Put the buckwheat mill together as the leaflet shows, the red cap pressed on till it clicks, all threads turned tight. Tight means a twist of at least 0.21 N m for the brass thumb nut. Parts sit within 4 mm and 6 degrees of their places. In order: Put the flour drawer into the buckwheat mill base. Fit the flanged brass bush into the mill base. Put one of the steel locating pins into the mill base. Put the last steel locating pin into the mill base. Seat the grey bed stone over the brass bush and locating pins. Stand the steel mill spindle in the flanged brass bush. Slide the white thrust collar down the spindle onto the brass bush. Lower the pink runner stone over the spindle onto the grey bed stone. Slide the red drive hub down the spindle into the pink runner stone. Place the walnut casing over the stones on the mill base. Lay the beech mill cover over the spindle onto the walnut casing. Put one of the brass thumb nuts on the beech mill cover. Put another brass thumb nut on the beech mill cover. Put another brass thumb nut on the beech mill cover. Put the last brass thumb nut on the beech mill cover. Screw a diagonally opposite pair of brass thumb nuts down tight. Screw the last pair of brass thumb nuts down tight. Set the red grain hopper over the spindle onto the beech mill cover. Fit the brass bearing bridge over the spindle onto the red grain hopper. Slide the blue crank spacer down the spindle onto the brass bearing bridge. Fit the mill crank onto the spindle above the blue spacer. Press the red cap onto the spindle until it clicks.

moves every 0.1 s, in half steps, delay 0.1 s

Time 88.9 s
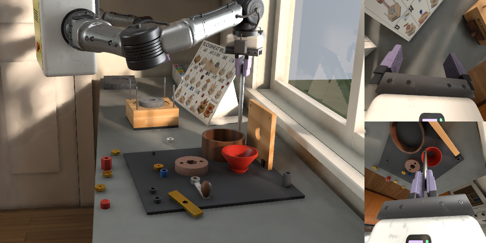C517 R540569598500600499592500460010e475545554 L474598778540587471441500419094e386554835

R440482588502510499500
R441482589501508502500e516488512 Le500502500
R439480590501508502500
R439478590501508502500
R438480588501508502500
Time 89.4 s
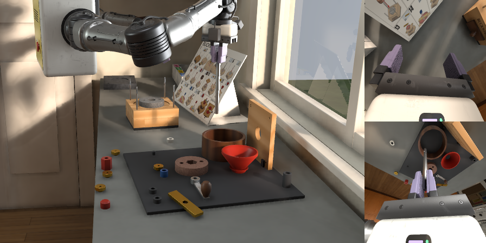C517 R525565619500600499588499453010e478543556 L474598778540587471441500419094e386555835

R438480588502508499500
R438480588502510499500
R439480590501510502500e550476548
R439480590501508502500
R439478590501508502500
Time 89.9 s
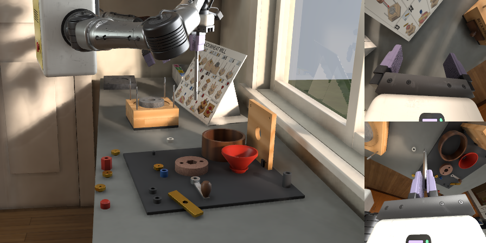C517 R507559644500600499584499445010e492538568 L474598778540587471441500419094e386555835

R439478590503508501500
R439480590503508501500
R439480590500508500500
R437480591500510500500
R437482591501510502500e540454600
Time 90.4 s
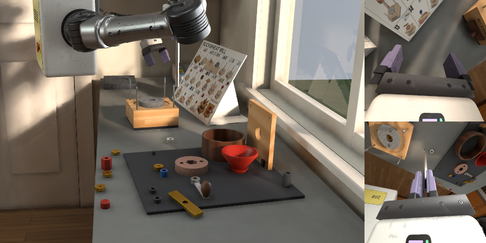C517 R491554667501600499579499439010e506530590 L474598778540587471441500419094e386555835

R437490589501508502500
R437500591501508502500
R438518588503508501500
R443534584503508501500
R455554566500506500500
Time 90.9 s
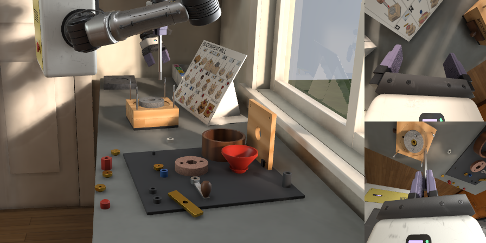C517 R475557690500600500574500433010e513522618 L474598778540587471441500419094e386555835

R467568549500504500500
R479570531501504502500
R488562516
R494548507
R499532503
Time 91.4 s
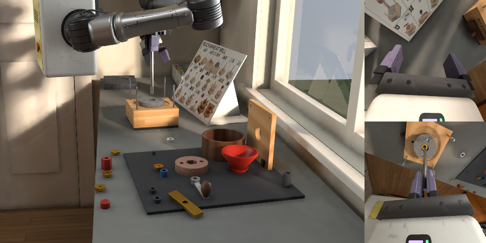C517 R470573697500600499572500431010e516530629 L474598778540587471441500419094e386555835

R501516502
hold
hold
hold
R498508501
R497516499
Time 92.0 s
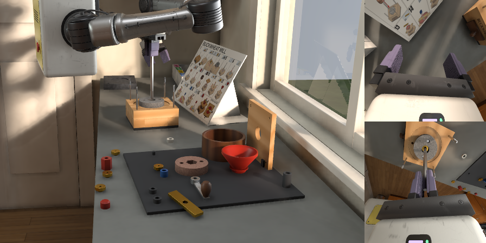C517 R470576697500600500572500431010e516532630 L474598778540587471441500419094e386555835

R497518499
R499512498
R500510500
R500510500
R500518500
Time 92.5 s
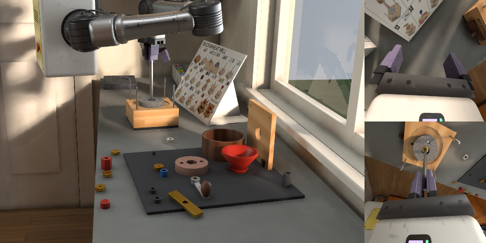C517 R470580697500600500572500431010e517534630 L474598778540587471441500419094e386555835

R500526500
R500528500
R500522500
Re500500500
R500502500
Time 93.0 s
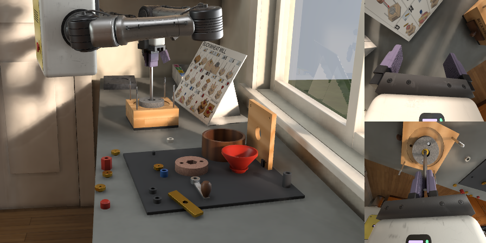C517 R470586697500600499572500431010e517538630 L474598778540587471441500419094e386555835

hold
hold
R500502500500500500512
hold
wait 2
R500500500
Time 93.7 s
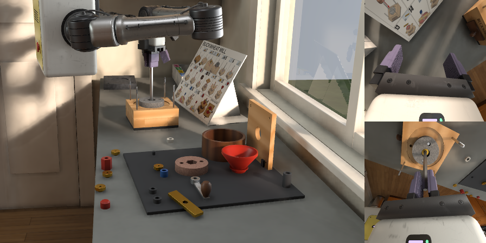C517 R470586697500600500572500431022e517538630 L474598778540587471441500419094e386555835

hold
R500490500 L507492495500496500500
R500472500 L516482486500492500500
R501454502 L530478474500484500500e545492498
R503440501 L545486463500476500500
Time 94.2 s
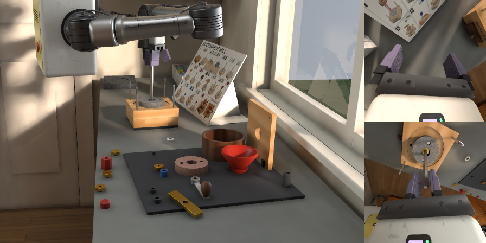C517 R470582697500600500572500431022e517534630 L476595776542587473445500417094e391554835

R502438499 L550496460500472500500
R499444498 L545506463499474498500
R498456501 L532514473499482498500
R498468501 L519518483500490500500
R500482500 L509516491500494500500
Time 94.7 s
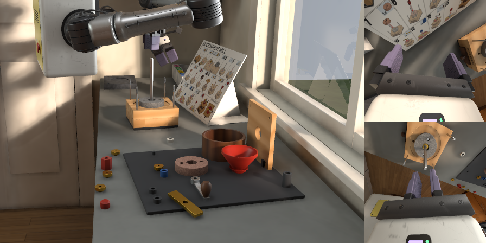C517 R470568697500600500572500431022e515526629 L486596767547586481463500407094e406557832

R500492500
hold
hold
hold
hold
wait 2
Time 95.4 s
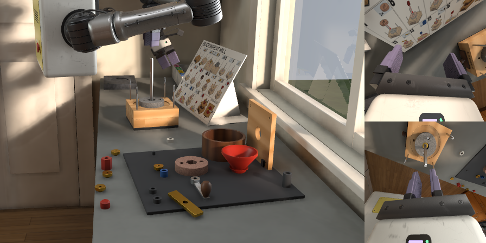C517 R470566697500600500572500431022e515525629 L487597766547586482465500407094e407557832

L498500501
hold
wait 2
B496501500
B484504500
L497502499 B468507500
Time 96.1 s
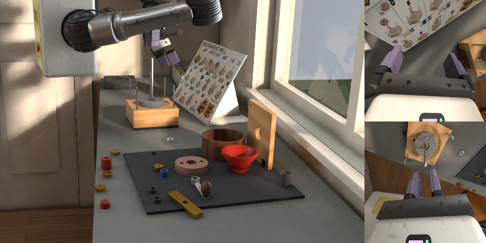C517 R468566697500600500572500431022e512525629 L486597766547586482465500407094e404557832

B455509499
B448511499
B448511499
L501498502500500500500 B456509500
B470506500
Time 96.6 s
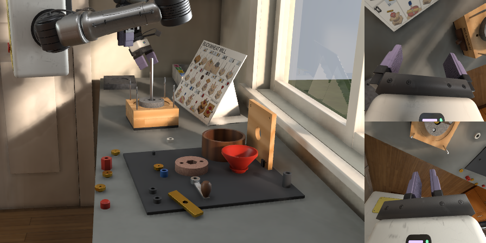C517 R442566692499600500572500431022e487525624 L459598762547587482464500407094e379557827

B486503500
hold
hold
L503500501
hold
